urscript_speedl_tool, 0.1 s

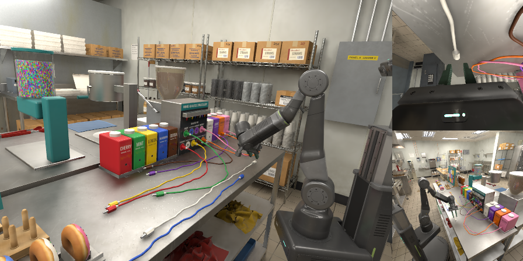R 345 418 1176, 46 72 52, -75 0 66, 27. Base. Camera 471, 2 25 97, 100 -7 0

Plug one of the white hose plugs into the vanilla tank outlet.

speedl(in_tool([0.059, -0.002, 0.072, 0.02, 0.06, 0.01]), a=5)
rq_move(192)
set_base([0.000, 0.000, 0.00])
